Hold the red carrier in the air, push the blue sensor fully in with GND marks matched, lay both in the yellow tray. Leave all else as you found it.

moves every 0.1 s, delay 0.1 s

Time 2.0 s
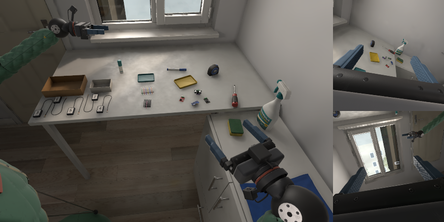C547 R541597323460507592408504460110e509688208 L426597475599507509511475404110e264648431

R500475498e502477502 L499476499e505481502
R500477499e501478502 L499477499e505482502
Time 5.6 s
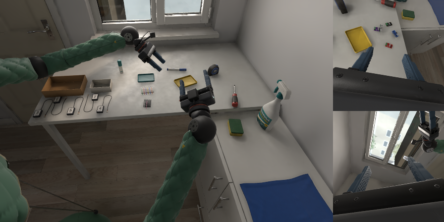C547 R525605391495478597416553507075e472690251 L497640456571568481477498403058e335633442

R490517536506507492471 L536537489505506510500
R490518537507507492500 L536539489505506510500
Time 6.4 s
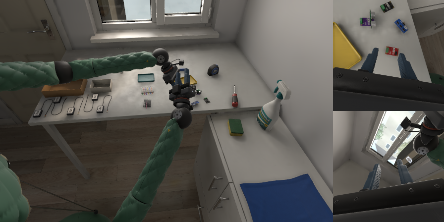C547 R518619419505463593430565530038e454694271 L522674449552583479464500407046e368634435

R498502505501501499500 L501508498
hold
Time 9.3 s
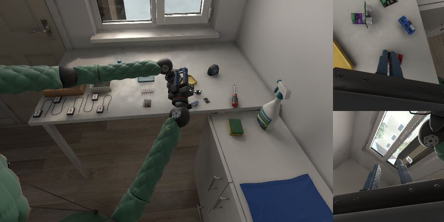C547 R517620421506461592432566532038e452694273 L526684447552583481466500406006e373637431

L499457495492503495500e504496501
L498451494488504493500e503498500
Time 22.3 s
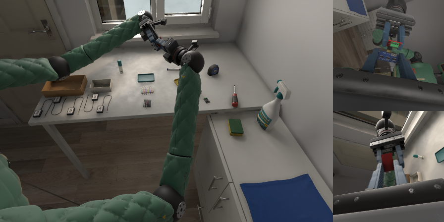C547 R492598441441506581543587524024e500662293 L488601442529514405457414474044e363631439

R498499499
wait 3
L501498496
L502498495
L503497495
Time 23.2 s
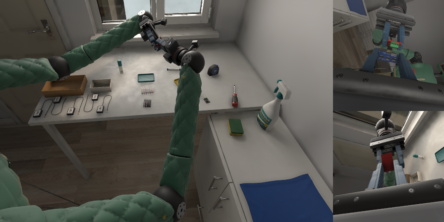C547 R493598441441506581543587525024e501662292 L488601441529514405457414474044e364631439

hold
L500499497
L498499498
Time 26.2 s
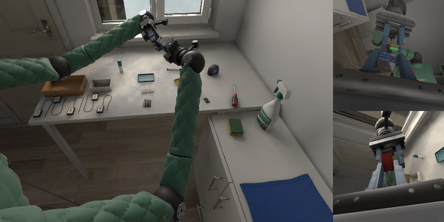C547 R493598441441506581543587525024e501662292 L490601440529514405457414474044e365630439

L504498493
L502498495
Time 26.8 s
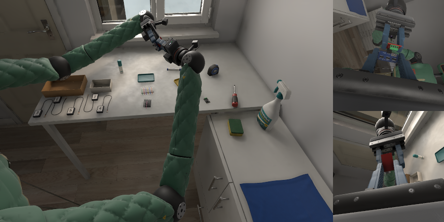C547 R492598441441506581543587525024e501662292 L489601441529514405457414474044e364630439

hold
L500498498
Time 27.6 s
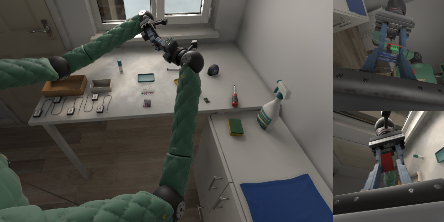C547 R492598442441506581543587525036e500662293 L489601441529514406457414474044e364630439

R505498491 L496502504
R510497484 L494506510503499500500
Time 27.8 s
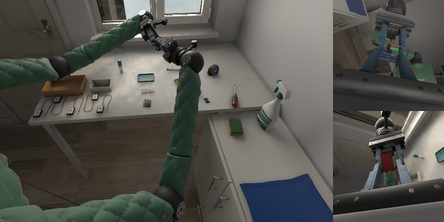C547 R492598441441506581543587525036e500662293 L489601441530514406457414474044e364630439

R513497480e503502492 L500515515508499501500
R512497481 L509523517513499502500
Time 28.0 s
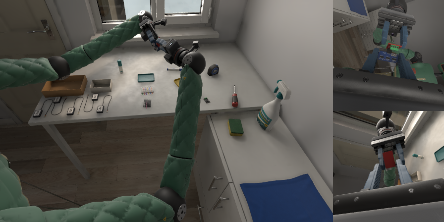C547 R494598439441506581543587524036e501662290 L488603443530515406457414472044e363630439

R510498485 L516531517517499502500
R508497489 L520532517519498502500
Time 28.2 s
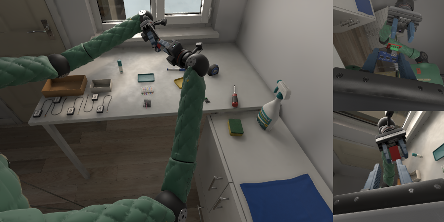C547 R496598435441506581543587524036e502663288 L489607447530524408458416465044e364627440

L521533517520497502500
L521532517520497502500
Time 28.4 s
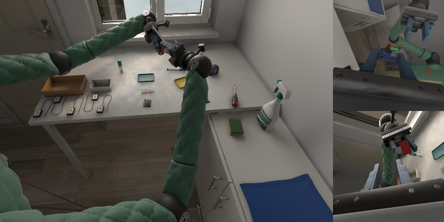C547 R498598433441506581543587524036e503663286 L494615451531536412460421454044e367624441

R499498498 L522533517520498502500
L523532517520498502500
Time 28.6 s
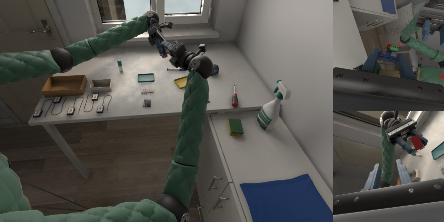C547 R499598433441506581543587525036e503663286 L498622455532548418462427443044e369620442

L523531517520498502500
L522531517520497502500
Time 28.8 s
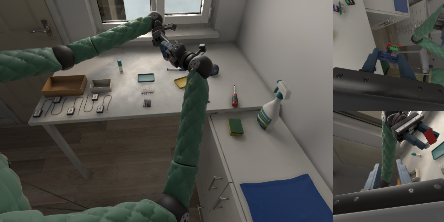C547 R498598432441506581543587524036e503663286 L503629459532559426464435433044e373617442

L522530517519497502500
L522531517519497502500
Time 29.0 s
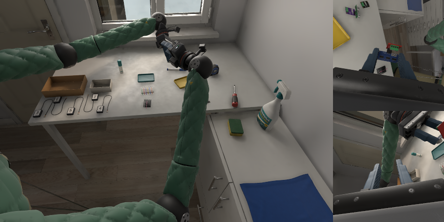C547 R499598432441506581543587525036e503663286 L508636463532569435466445424044e376614442

L522530517520498502500
L522531518520498502500
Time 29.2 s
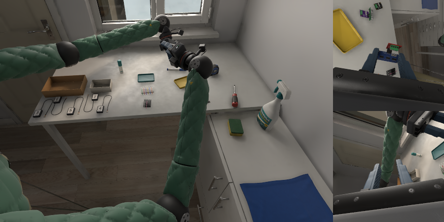C547 R499598432441506581543587525036e503663286 L512643467532577445468454417044e380612441

L523531518520498502500
L522530518519498501500
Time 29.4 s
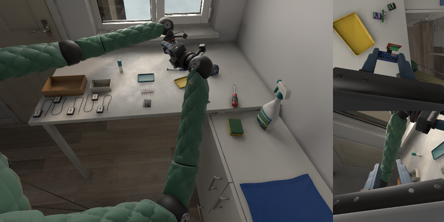C547 R499598432441506581543587525036e503663286 L517650471531585457469466411044e384610440

L522531518519498501500
L521533517519497502500
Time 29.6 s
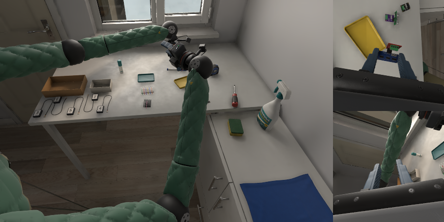C547 R499598432441506581543587525036e503663286 L522656475530590469471478407044e389608439

L518532514516497501500
L513529511513498501500
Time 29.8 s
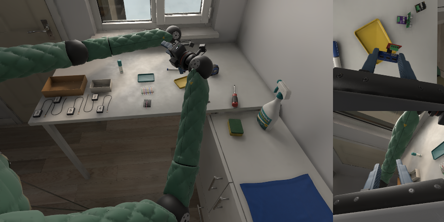C547 R499598432441506581543587525036e503663286 L526664479529594482473490404044e394608436

L506523505
L502515500503500500500
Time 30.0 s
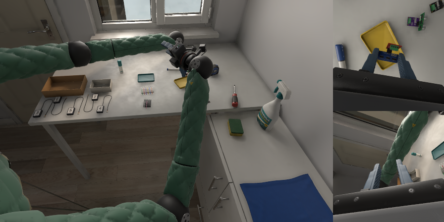C547 R499598432441506581543587525036e503663286 L529670482528595491474498403044e397608434

L498508499
hold
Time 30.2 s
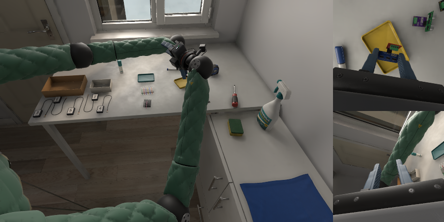C547 R499598432441506581543587525036e503663286 L530674483528596493474501403044e399609433

hold
hold
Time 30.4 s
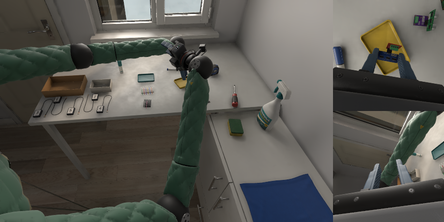C547 R499598432441506581543587525036e503663286 L530675482528596493474501403044e399609433

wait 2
R497498501 L498497500
hold
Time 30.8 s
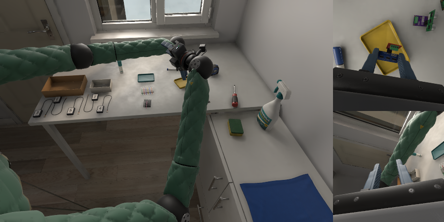C547 R499598432441506581543587525036e503663286 L530675482528596493474501403044e399609432

hold
hold
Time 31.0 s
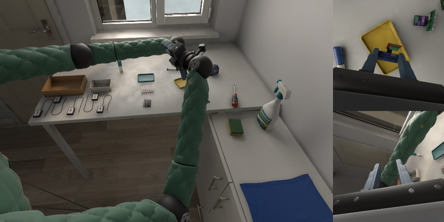C547 R498597433441506581543587525036e503663286 L530675483528596493474501403044e399609433

L498504499
L498510499
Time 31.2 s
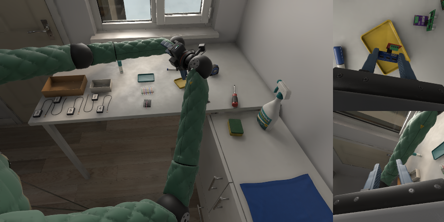C547 R498597433441506581543587525036e503663286 L530675483528596493474501403044e399609433

L498513498
L499511498
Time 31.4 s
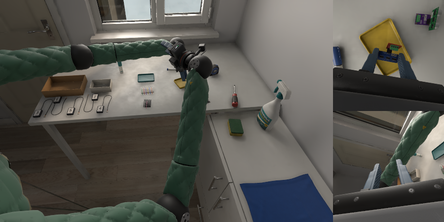C547 R498597433441506581543587525036e503663286 L530678483528596493474501403044e399610432

L498508499
L498506499
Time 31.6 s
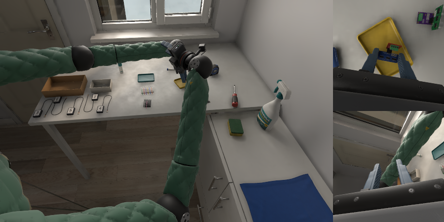C547 R498598433441506581543587525036e503663286 L530681482528596493474501403044e400611431

L498504499
L498502499
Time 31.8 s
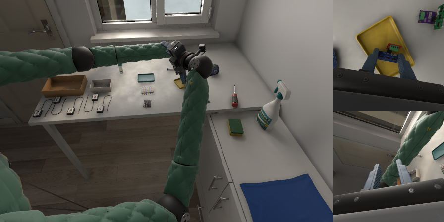C547 R498597433441506581543587525036e503663286 L530683482528596493474501403044e400612431

hold
hold
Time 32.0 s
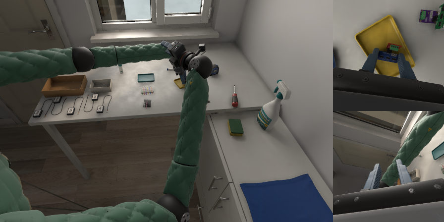C547 R498597433441506581543587525036e503663286 L530683483528596493474501403044e400612430

hold
L499498499500500499513
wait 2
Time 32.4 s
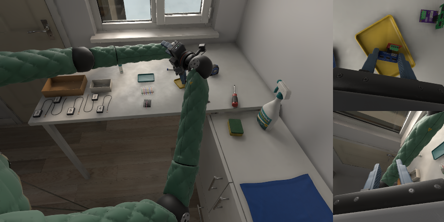C547 R498597433441506581543587525036e503663286 L530683483528596493474501403044e400612430

hold
L498492499
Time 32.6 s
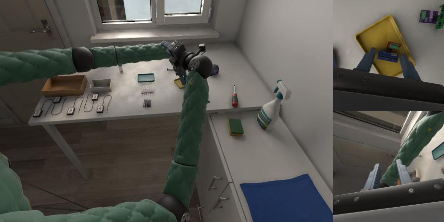C547 R498597433441506581543587525036e503663286 L530683483529596493474501403057e400612430

L498483499
L497471500
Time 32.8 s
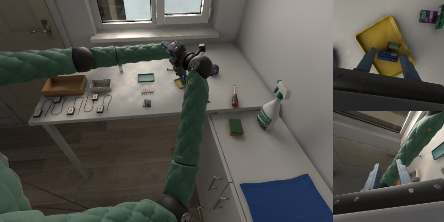C547 R498598433441506581543587525036e503663286 L530683482529596493474501403057e400612431

L496459500e508487500
L494452500
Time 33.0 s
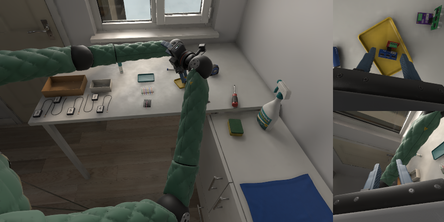C547 R498598433441506581543587525036e503663286 L530678483529596493474501403057e398611432

L493451500
L494457501
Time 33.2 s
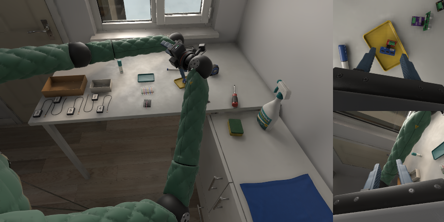C547 R498597433441506581543587525036e503663286 L529668483529596493474501403057e396608435

L496469500
L497483499
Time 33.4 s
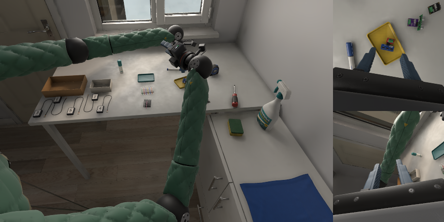C547 R498597433441506581543587525036e503663286 L528659483529595494474501403057e393605438

L498492499
hold
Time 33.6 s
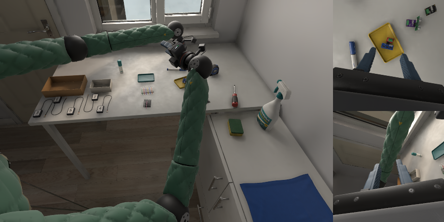C547 R498597433441506581543587525036e503663286 L527655483529595493474501403057e393603438

L499498499
hold
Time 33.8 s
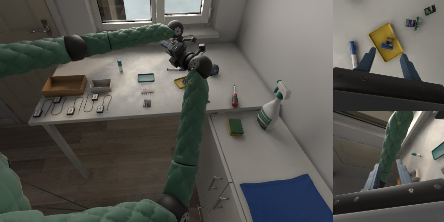C547 R498598433441506581543587525036e503663286 L527655483529596493474501403057e393603439

hold
hold
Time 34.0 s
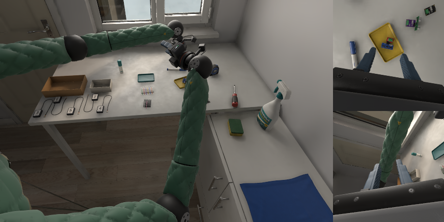C547 R498597433441506581543587525036e503663286 L527655483529596493474501403057e393603439

hold
hold
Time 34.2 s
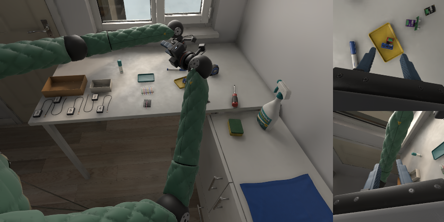C547 R498597433441506581543587525036e503663286 L527655483529596493474501403057e392603439

hold
hold
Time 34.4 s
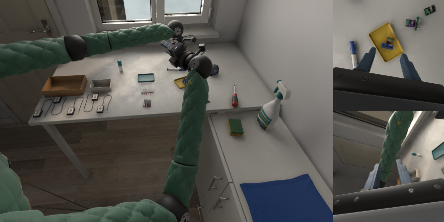C547 R498597433441506581543587525036e503663286 L527655483529596493474501403057e393603438

done
